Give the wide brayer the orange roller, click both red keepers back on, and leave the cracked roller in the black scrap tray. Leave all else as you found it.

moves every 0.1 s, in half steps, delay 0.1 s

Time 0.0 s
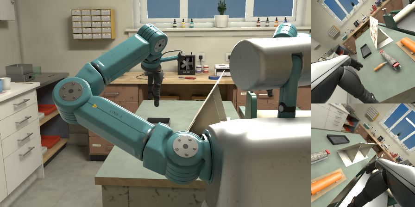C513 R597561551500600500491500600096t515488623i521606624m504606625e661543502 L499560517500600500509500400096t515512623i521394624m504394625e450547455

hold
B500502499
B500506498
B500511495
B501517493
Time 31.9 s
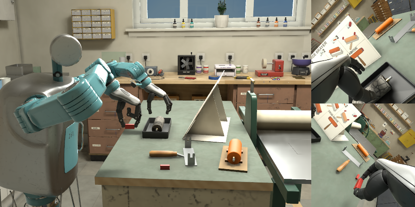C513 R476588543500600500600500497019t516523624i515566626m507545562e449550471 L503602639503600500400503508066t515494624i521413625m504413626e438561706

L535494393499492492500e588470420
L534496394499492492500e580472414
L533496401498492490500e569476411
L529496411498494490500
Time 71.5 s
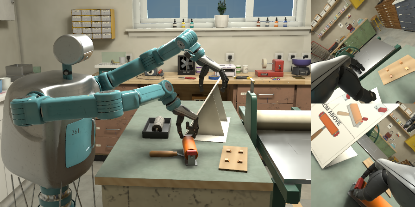C513 R532614585500600500600500499023t515520624i515572626m507544565e460567529 L556565586500600500400500502068t515495625i521412626m504412626e495541645

R479432500t500487500i500514500m499500506
R457428500m499500505
R429438499
R409450501m500500502
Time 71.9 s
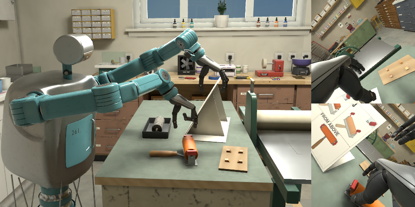C513 R528601585501600500600499499045t515506625i515588626m506543572e458559527 L556565586500600500400500502068t515495625i521412626m504412626e495541645

R408460499e484476460
R415464500
R433474500
R455482500
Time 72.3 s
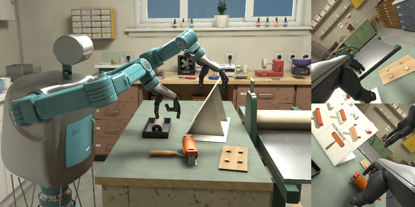C513 R511592585501600500600499500047t515504624i515589626m506543574e455553518 L556565586500600500400500502068t515495625i521412626m504412626e495541645

R477490499
hold
hold
hold
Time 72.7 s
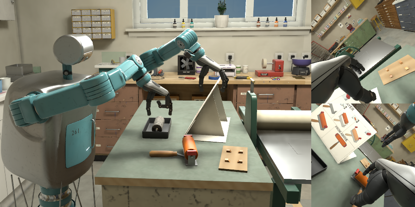C513 R503589585501600500600499499047t515504624i515589626m506543574e453551516 L556565586500600500400500502068t515495625i521412626m504412626e495541645

hold
hold
hold
hold
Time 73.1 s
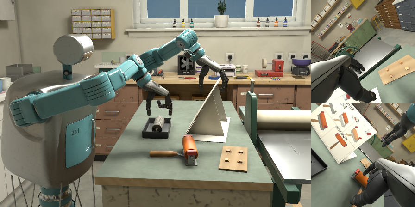C513 R503589585500600500600500499047t515504624i515589626m506543574e453551516 L556565586500600500400500502068t515495625i521412626m504412626e495541645

hold
hold
hold
hold
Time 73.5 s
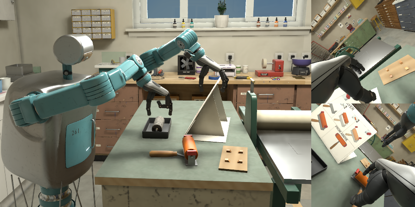C513 R503589585500600500600500499047t515504624i515589626m506543574e453551516 L556565586500600500400500502068t515495625i521412626m504412626e495541645

done
